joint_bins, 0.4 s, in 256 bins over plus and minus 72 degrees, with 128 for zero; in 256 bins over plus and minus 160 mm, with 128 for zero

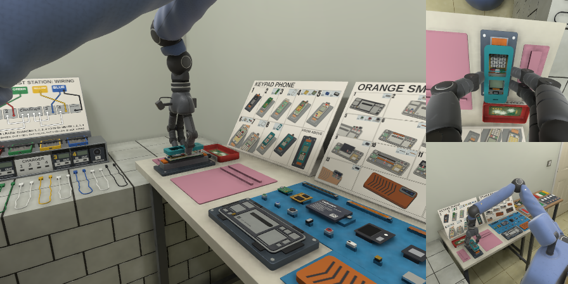R joints 120 18 -110 108 -70 24 99, 689 38 73, 1 2 -100, 17 99 3, 46, tips 0 -35 176, 15 34 178, -15 33 178. Torso joints 461. Base. Camera 210 -685 303, 62 74 -25, 76 -65 -3

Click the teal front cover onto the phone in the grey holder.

128 128 128 128 128 128 128 52 128 128 128 128 128 128 128 128 128 128 128 128 128
